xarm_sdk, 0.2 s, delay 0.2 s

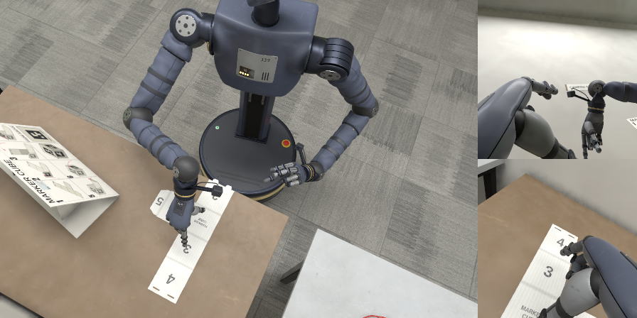R 612 -73 108, 2 23 -97, 98 -21 -2, 72, tips 15 -12 123, 15 106 124, 6 43 75, -10 40 66, -21 39 60. L 396 125 120, 56 -83 5, -9 -13 -99, 96, tips 15 12 123, 23 -106 124, 6 -106 125, -10 -40 66, -21 -39 60. Base. Camera 831 82 1196, -40 -6 -91, -24 97 4
right.set_servo_cartesian([612.4, -73.0, 107.6, -178.6, -13.0, 77.7])
right.set_gripper_position(635)
right.move_thumb(15.1, -12.3, 123.0)
right.move_index(15.3, 105.6, 123.7)
right.move_middle(6.3, 43.4, 74.6)
right.move_ring(-9.6, 39.9, 65.9)
right.move_little(-20.9, 38.9, 59.6)
left.set_servo_cartesian([396.0, 125.4, 119.6, -86.8, -8.3, -146.2])
left.set_gripper_position(850)
left.move_thumb(15.1, 12.3, 123.0)
left.move_index(23.3, -105.5, 124.3)
left.move_middle(5.9, -106.2, 125.3)
left.move_ring(-10.0, -39.8, 66.1)
left.move_little(-21.3, -38.7, 59.5)
base.move(0.0, 0.0, 0.0)

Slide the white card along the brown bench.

right.set_servo_cartesian([612.6, -73.1, 107.7, -178.6, -13.1, 77.7])
right.move_thumb(14.9, -12.0, 123.1)
right.move_index(15.4, 105.7, 124.1)
right.move_middle(6.3, 43.4, 74.5)
right.move_ring(-9.7, 40.0, 65.8)
right.move_little(-21.0, 38.6, 60.1)
left.set_servo_cartesian([340.4, 77.6, 85.6, -89.6, -1.1, -157.4])
left.move_thumb(15.0, 12.0, 123.1)
left.move_index(22.6, -105.6, 124.2)
left.move_middle(5.5, -106.2, 125.3)
left.move_ring(-10.0, -39.9, 66.3)
left.move_little(-20.6, -38.6, 59.3)
